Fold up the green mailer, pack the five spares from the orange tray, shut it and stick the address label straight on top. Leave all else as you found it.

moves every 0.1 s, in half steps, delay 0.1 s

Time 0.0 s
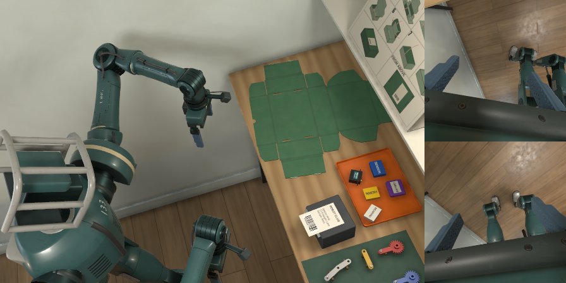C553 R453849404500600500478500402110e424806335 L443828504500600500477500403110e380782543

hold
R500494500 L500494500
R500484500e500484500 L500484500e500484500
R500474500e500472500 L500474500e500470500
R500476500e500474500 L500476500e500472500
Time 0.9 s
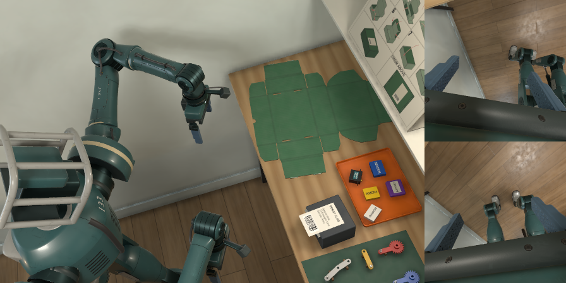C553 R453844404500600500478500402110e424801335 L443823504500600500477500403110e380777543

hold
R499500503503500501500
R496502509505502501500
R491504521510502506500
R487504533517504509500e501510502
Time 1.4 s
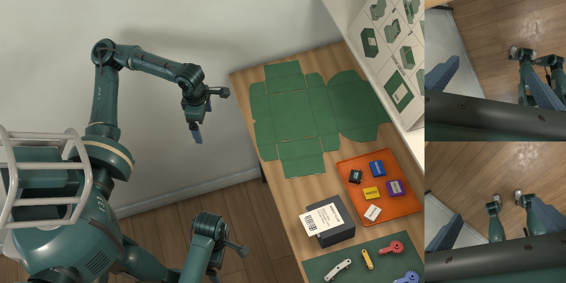C553 R452845405499600503477502403110e424802335 L443823504500600500477500403110e380777543

R481504543523506512500e500512500
R477502552529508514500e499518498
R474498563535512517500e499524498
R470492572541514523500e499532503
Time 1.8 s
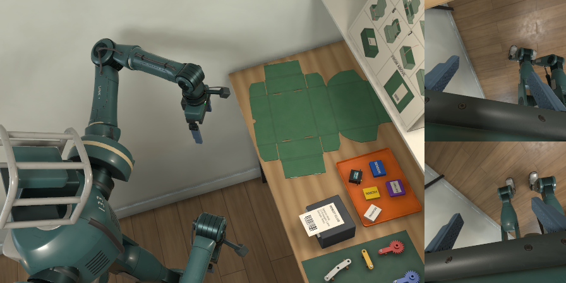C553 R448845416490597522471518406110e424805336 L443823504500600500477500403110e380777543

R469480578544516528500e499536505 L500500500
R469468582548520532500e497534502
R471458586551524537500e495538499
R477442585555528544500e493544500
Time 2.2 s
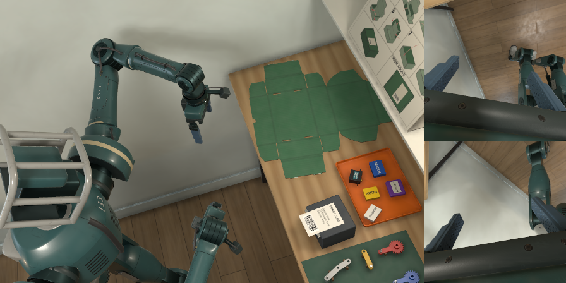C553 R440838436473576560449541425110e423814336 L443823504500600500477500403110e380777543

R487426579558532550500e491552505
R500412569560534556500e489552504
R517402557560536565500e487552505
R539396540560540572500e485554506
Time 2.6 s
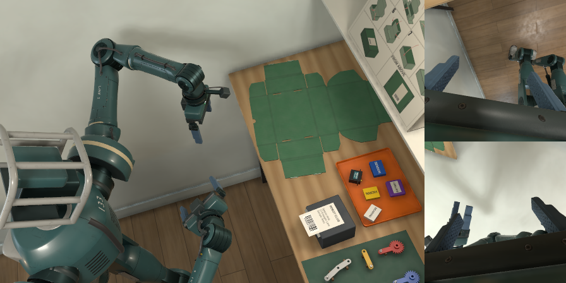C553 R439823449469536588420540455110e422822337 L443823504500600500477500403110e380777543

R562398520561542578500e481560506
R584408498560542585500e476562507
R597426477558538593500e473560506
R581448465556528609500e469560502
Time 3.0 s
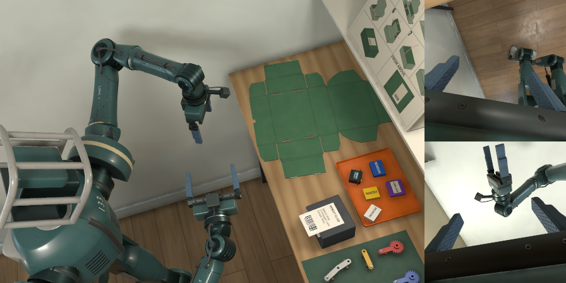C553 R454801452494481598400494492110e418833339 L443823504500600500477500403110e380777543

R533476469552504622500e465558495
R487502482549484633500
R476520495545474638500
R501530509536480631500
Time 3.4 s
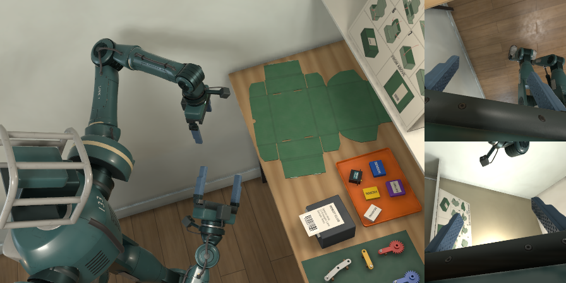C553 R459798447526458587447419476110e411845337 L443823504500600500477500403110e380777543

R539534524522492614500
R559540535510502602500
R558548536502510596500
R545560534499512595500e533460534
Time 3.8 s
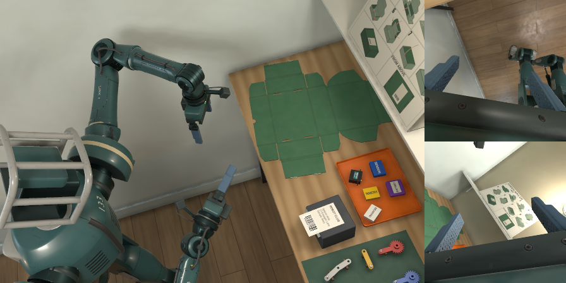C553 R467806453551479583526411461110e412846341 L443823504500600500477500403110e380777543

R529568530496516590500e532456532
R512572521493520585500e528458532
R495576515489522582500e526458533
R482576508486524580500e524458534
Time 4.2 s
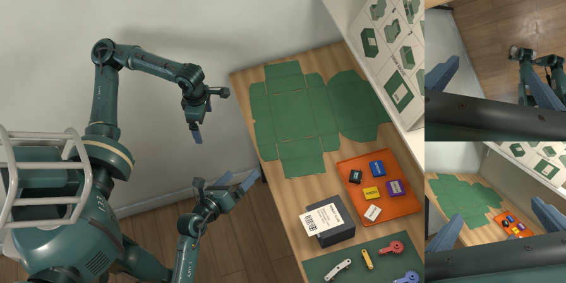C553 R472821459562521576571444457110e418837348 L443823504500600500477500403110e380777543

R470572501482526573500e520460535
R460566491481528567500e516460532
R455560482477530560500e514462529
R451552475473530553500e512464530
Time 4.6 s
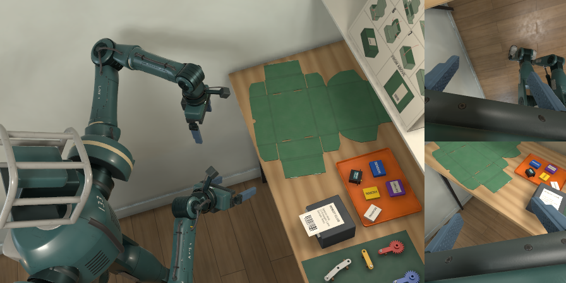C553 R465836458553562559582481446110e422829355 L443823504500600500477500403110e380777543

R446542471471528546500e511466531
R449534463470528540500e509466527
R460530451465526536500e506472522
R488530431462518531500e505476509
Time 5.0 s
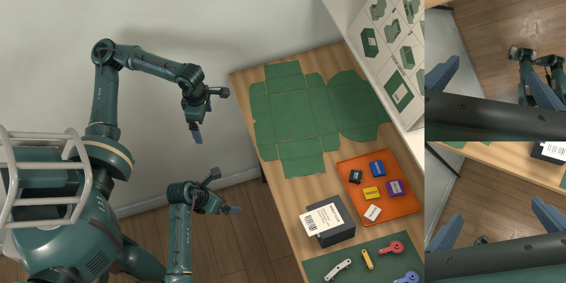C553 R454845451538587532573493432110e425822361 L443823504500600500477500403110e380777543

R520528415464506525500
R537522419473496520500
R536516431479494516500
R530514444486494512500
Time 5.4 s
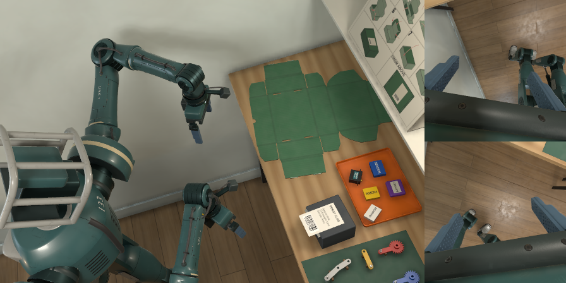C553 R458851434522597509572490432110e426817360 L443823504500600500477500403110e380777543

R523512452490494510500
R518508462492494509500
R514504471495496507500
R510502481498498504500
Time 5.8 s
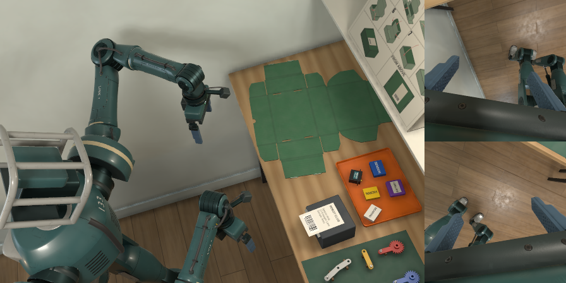C553 R463853425514599502576491436110e426816356 L443823504500600500477500403110e380777543

R504502491
R501502497498500501500
hold
hold
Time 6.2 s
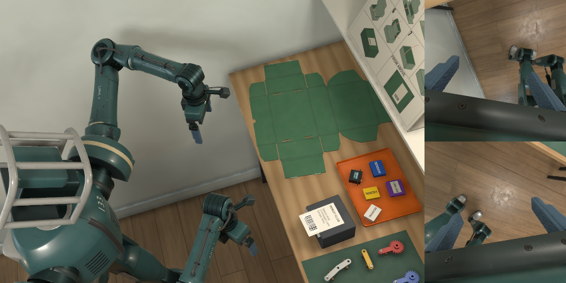C553 R464854422512599501577491436110e426816355 L443823504500600500477500403110e380777543

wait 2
L503502501500504500500
L510506501497510499500
L519512501496516498500e514526508
L525520499495524496500e522540510
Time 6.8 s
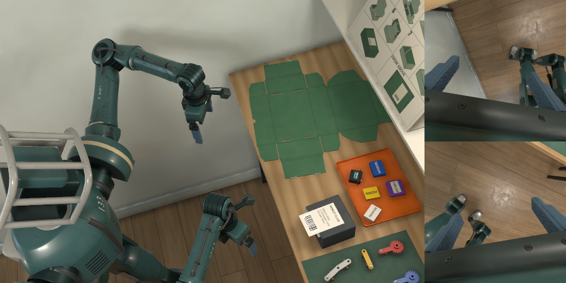C553 R464853423512599501577491436110e426816355 L444824504500600499474499403110e381778543

L533526497493532495500e528548509
R500500500 L540530493493540495500e541558507
L549536488494548494500e547566505
L555542483493554492500e555568499
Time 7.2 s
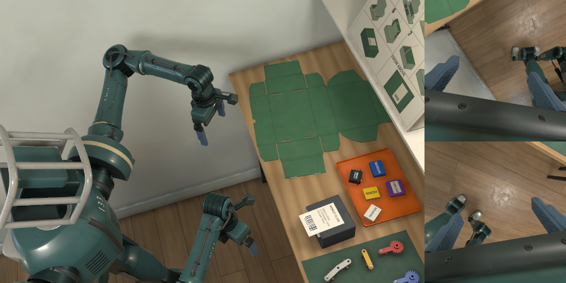C553 R464854423512599501577491436110e426816355 L451829504502600494452496412110e387788545

L558546473495558491500
L561546462497562490500
L562548451498568489500e574574472
L564546443500570488500e572558465
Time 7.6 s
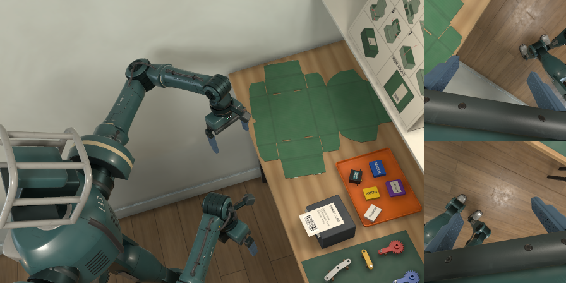C553 R464853423512599501577491436110e426816355 L466840497504599488415497447110e405809541

L562542432502570487500e575556454
L558538425502570487500e572552449
L554534421505570488500
L550526418506568487500
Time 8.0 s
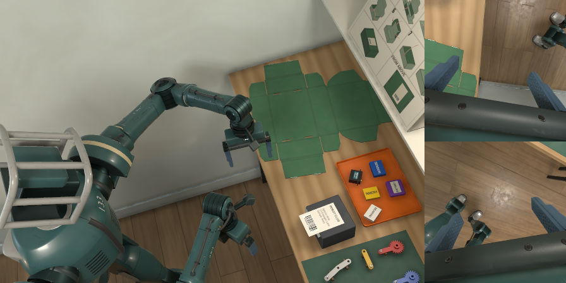C553 R464853423512599501577491436110e426816355 L477848484505599486400504491110e417817533

L543518418508562486500
L535514425509556488500
L527508431508550491500
L522504441507542492500e534514451
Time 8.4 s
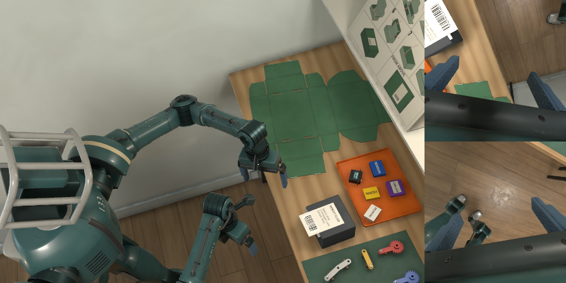C553 R464853423512599501577491436110e426816355 L488853464508599489410512543110e433824517

L517502453507532492500
L512502468506522494500
L506500483502512496500
L500500493
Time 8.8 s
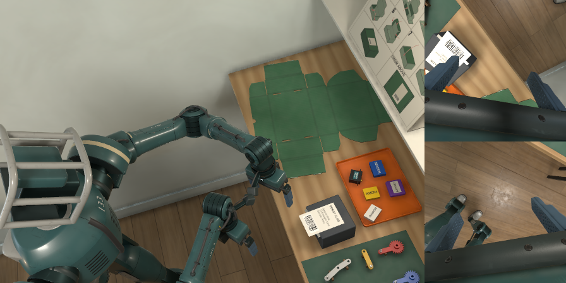C553 R464853423512599501577491436110e426816355 L491853456510599491422513561110e437826511

hold
L500502500500500500500
hold
hold
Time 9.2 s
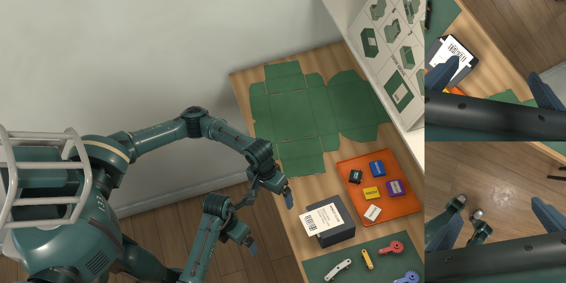C553 R464853423512599501577491436110e426816355 L491853455511599491423514563110e437826511

B505501506
B513503517
B523506529
B532509539
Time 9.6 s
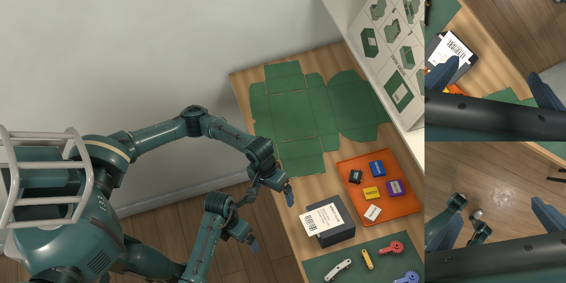C553 R466853425512599501578491438110e430816357 L492853458511599492422514561110e437826513

B539512549
B546514558
B551516565
B556517571
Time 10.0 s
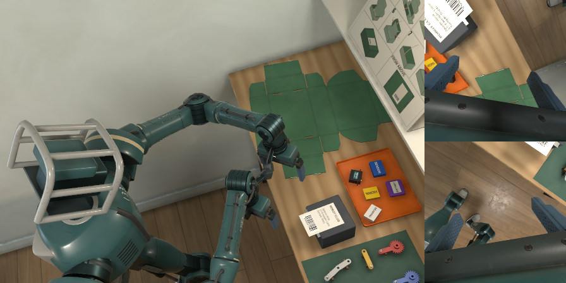C553 R483853446512599503587491452110e463816376 L504853483512599494413514547110e440826530

B559519576
B560519577
B560520577
B560519576
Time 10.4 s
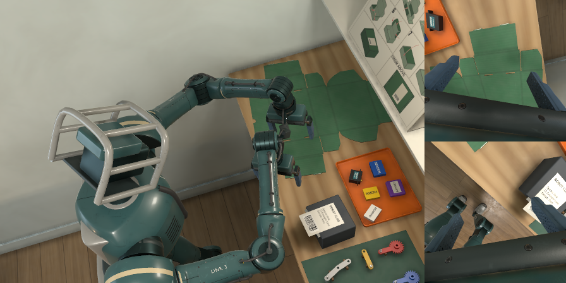C553 R498854475511599506595491470110e488816398 L511854515513599496405514529110e439826546

B557518573
B553517568
B546515560
B540512551
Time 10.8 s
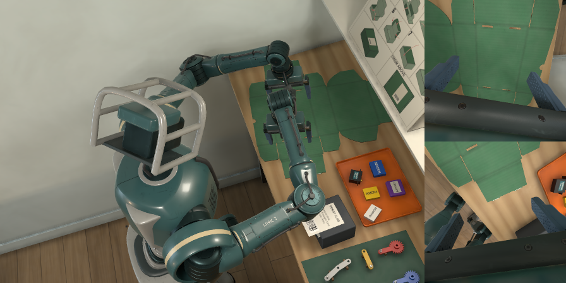C553 R508854513509599508599491495110e519816440 L511854556514599499401514505110e433826570

B533509542
B525506531
L499498498 B516504520
B507502509
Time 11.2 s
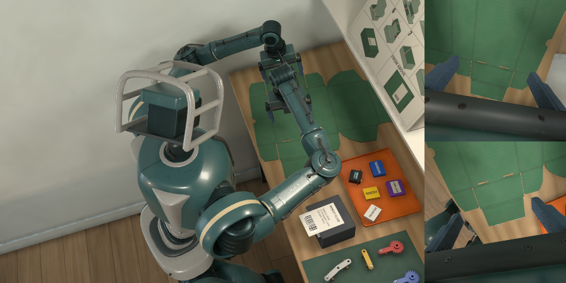C553 R509854531508599509599491505110e527816456 L508854573514599501401514494110e430826577

hold
hold
hold
hold
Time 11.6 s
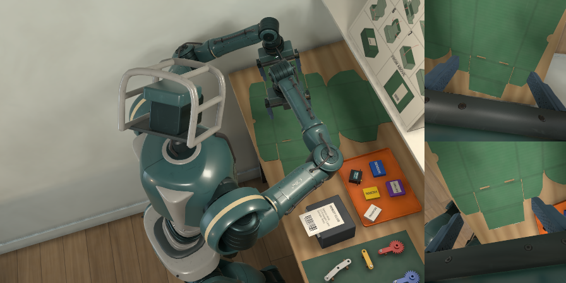C553 R509853533508599509599491507110e528816458 L506853575514599501401514492110e429826578

L520534507496500505500
L542568513491500508500
L551582517489500509500
L551582517491502508500
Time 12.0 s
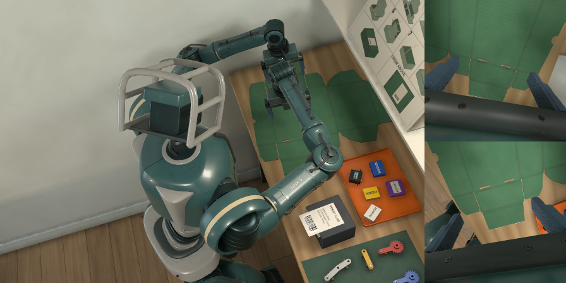C553 R509853533508599509599491507110e528816458 L511860577511599498401511492110e433828576

L550580515492502507500
R496502500500500500460 L550580515491500508500
R479520500503498498500 L548578516491500508500
R461538500504496495500 L543574515492500507500
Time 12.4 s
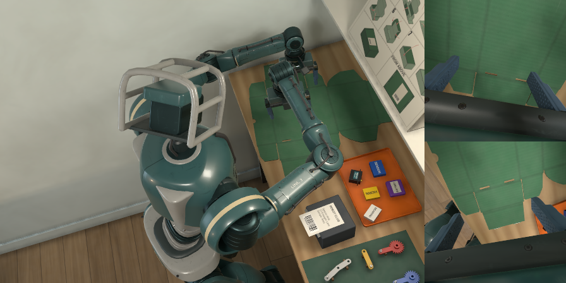C553 R509854533508599509599491507105e528816459 L522878580504599489400503492110e447831570

R453544499506496494500 L526566508
R451544498506496494500 L509554504
R451544498506496494500 L501542502
R450544501504496495500 L502532499
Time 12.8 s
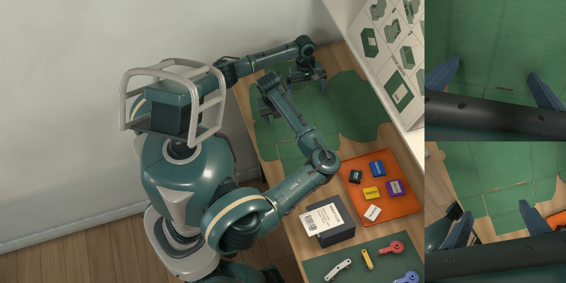C553 R498864533512598514599486510070e525823459 L528894582501599486400500492110e459832561

R452544500504496495500 L500522500
R453548502506496494500 L496522498
R454548501506496494500 L486522487498496501500
R453546502504496495500 L471520473498492501500
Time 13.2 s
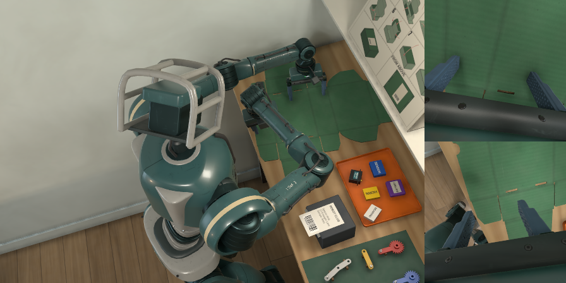C553 R489872533516597518598482512070e522828461 L528894582502599487400501492109e459832561

R453544502504496495500 L459522464498488501500
R450544501506496494500 L458520462497488499500
R452544500506496494500 L458520462496488500500
R454540501506496494500 L458520462496488500500
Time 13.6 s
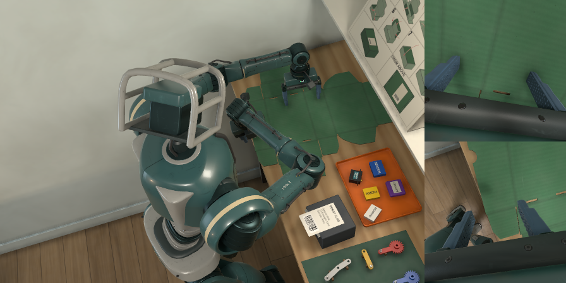C553 R478882533519596522597478513070e516833463 L522894577502599488401500485109e448837566

R472526500 L457520460496488500500
L457520460496486500500e445518513
Re504492502 L458518462497486499500
L460518466497488499500
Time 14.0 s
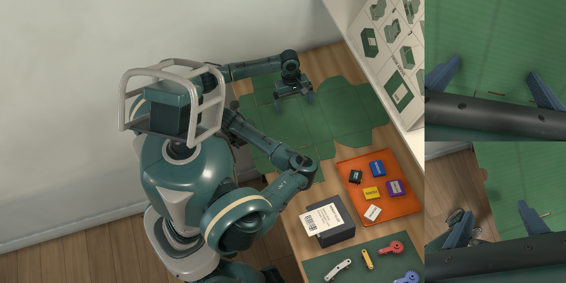C553 R471888532521594525596475514070e512836464 L514894570503599487403500477109e438841569

L472518475
L486520487
L496526493
L498532497
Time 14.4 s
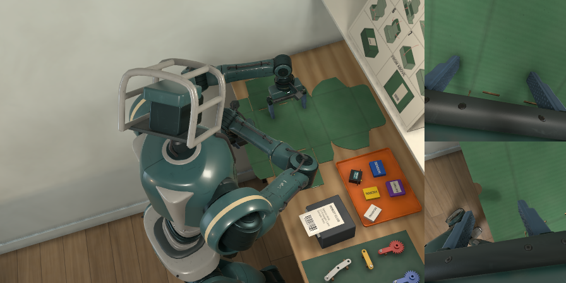C553 R471888532521594525596475515070e513835465 L510894566504599487404500472109e433842570

L499534498
hold
hold
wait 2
R505504504
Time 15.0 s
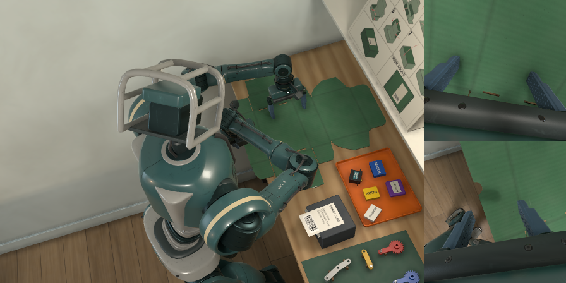C553 R471887532521594525596475514070e513835465 L510894566504599487404500472109e433842570

hold
hold
R502502503
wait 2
R512516505500498500500
R520530507
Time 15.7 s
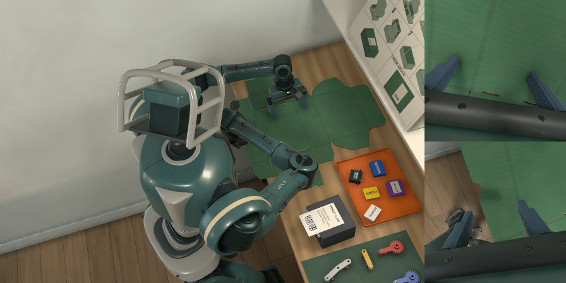C553 R472888532521594525596475514070e513835465 L510894566504599487404500472109e433842570

R521536504
R514532504
R514526504
R514520504
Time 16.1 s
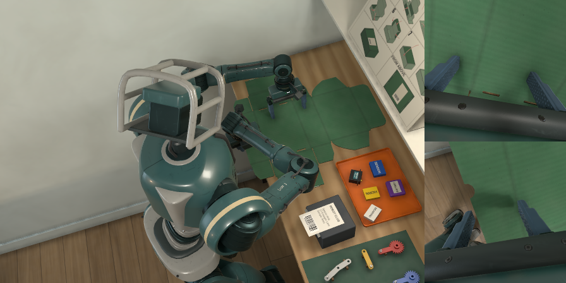C553 R475895533521594526595474515070e513838462 L510894566504599487404500472109e433842570

R515512505
R516506507
R516502504
hold
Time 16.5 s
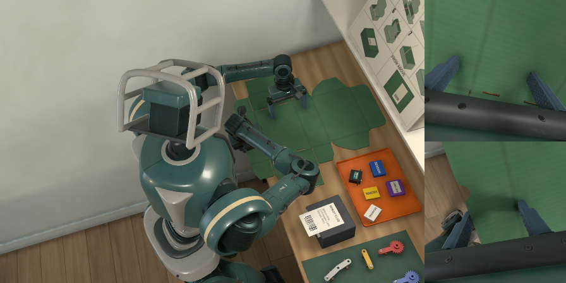C553 R476896533520594526596475516071e514838462 L510894566504599487404500472109e433842570

R513492506 L498534497
R513478506
R516468507
R520464507
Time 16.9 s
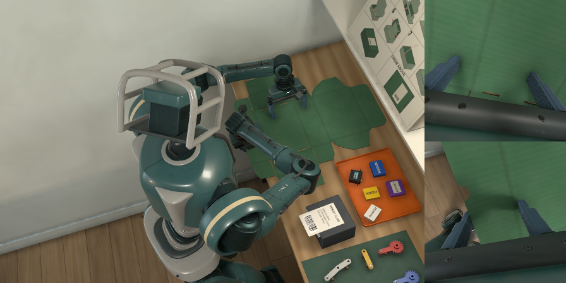C553 R477894533520595525596475516072e515837462 L510894566504599487404500472109e433842570

R527460510
R532458512
R539460512
R545466514
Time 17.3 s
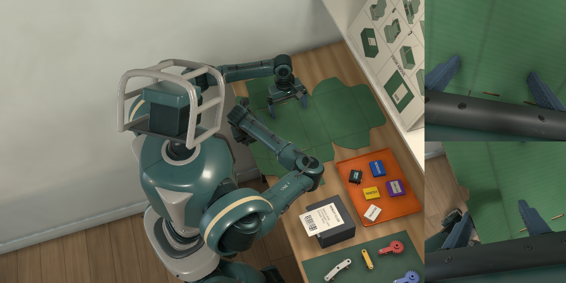C553 R480886534520595525595475516071e517833462 L510894566504599487404500471109e433842570

R549474513
R551480512
R554488513
R554496513
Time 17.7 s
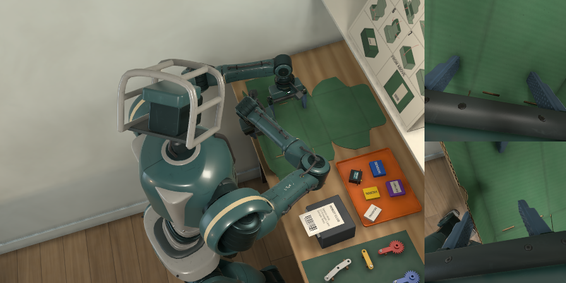C553 R489879536520594526596475516071e521830460 L510894566504599487404500471109e433842570

R555506515e514488492
R554516513
R551526512
R545532511
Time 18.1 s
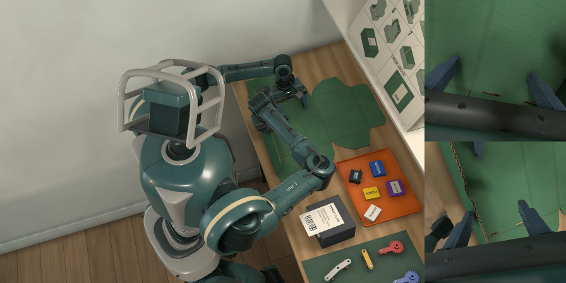C553 R499880538520594526596475516071e524828458 L510894566504599487404500471109e433842570

R539540508
R534546508
R534546506
R529540506
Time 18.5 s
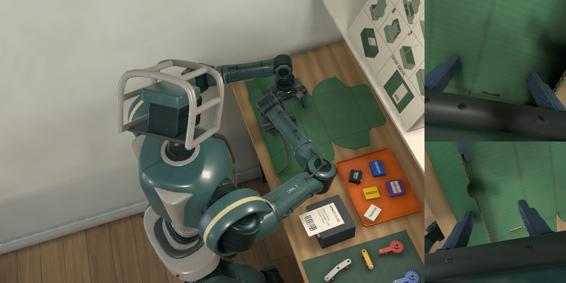C553 R503883540518595526596477517072e525829457 L510894566504599488404500471109e433842569

R515516503
R497492499
R474476494
R451470491
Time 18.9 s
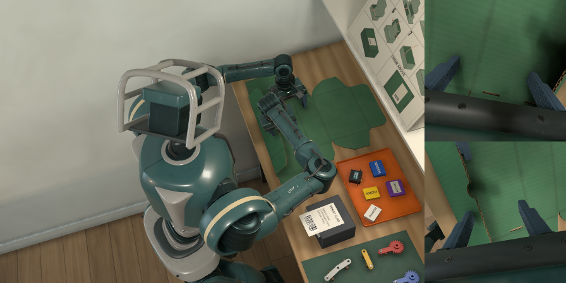C553 R503883539518595525596478516071e525829457 L510894566504599487404500471108e433842570

R438484489
R439500491e482498517
R462506494
R488504500
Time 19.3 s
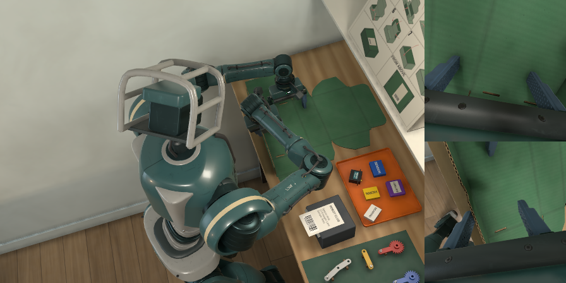C553 R489879536521594526595474515070e521829461 L510894566504599487404500471108e433842570

R499502503498500501500
R501502502
R500498500498500501460
R490484483494498506460
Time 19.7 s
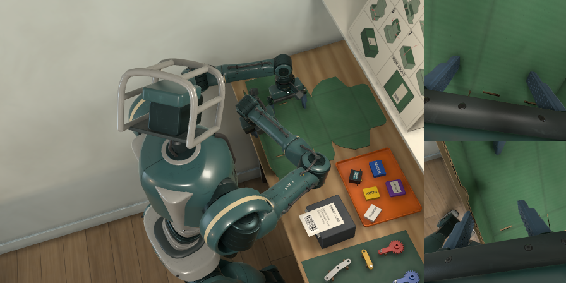C553 R488879536521594525595474515070e521829461 L510894566504599487404500471108e433842570

R478468462490496510460
R473472437484496512460
R468484417480498509460
R468492408479500507460e521494481
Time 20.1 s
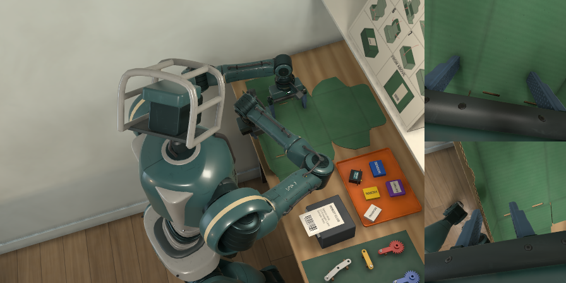C553 R484873527515597519596481519040e523828459 L510894566504599487404500471108e433842570

R470496407479500507500e529466486
R480512421482500505500e525466488
R491532440487500501500e515490487
R508554466494500494500e504516486
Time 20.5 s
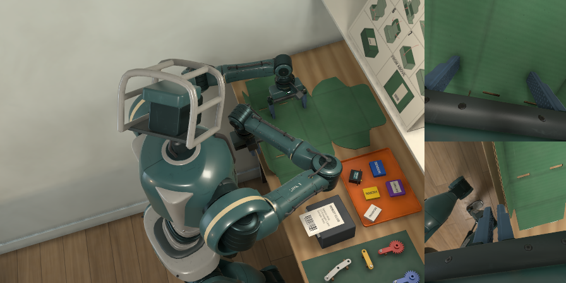C553 R478874506511599505597488522000e529824454 L510894566504599487404500471108e433842570

R519570485498500489500e500524488
R531568498501500486500
R535552505502500483500
R525530507503500489500
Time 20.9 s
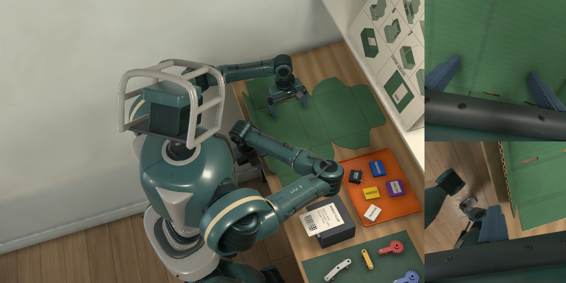C553 R481886503519598504596481522000e529827453 L510894566504599487404500471108e433842570

hold
hold
hold
hold
R524502505499500503500
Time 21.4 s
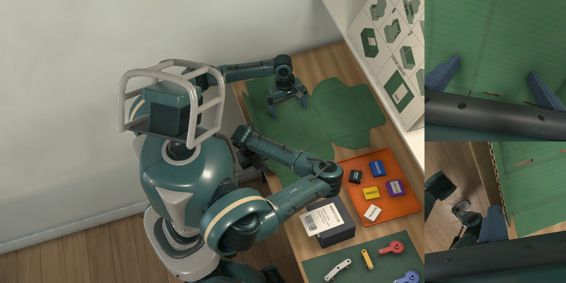C553 R484889503523597506595476521000e529828453 L510894566504599487404500471108e433842570

R543500510499500505500
R552500514498500508500
R549502518498500513500
R544502525500500516500
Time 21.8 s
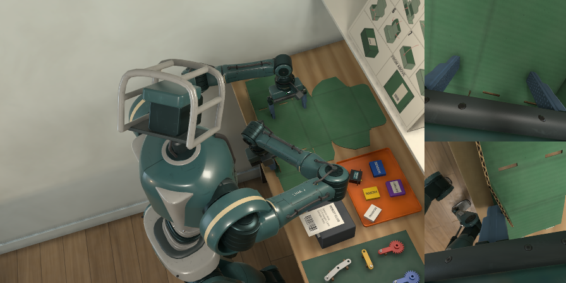C553 R492889505519598505596480522000e533827449 L510894566504599487404500471108e433842570

R541500532502500515500
R534500538503500517500
R528500544503498517500
R517504550504498516500
